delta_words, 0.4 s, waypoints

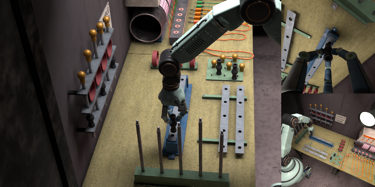R 24 1166 1295, 0 100 0, -98 0 19, 19, tips 0 -17 146, 15 9 147, -16 9 146. Base. Camera 1319, -5 63 78, 100 8 0

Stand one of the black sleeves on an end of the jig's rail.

R left 2 down 13 near 4 tipaway 0 close 15t500508496i489494494m511494495 B500500500
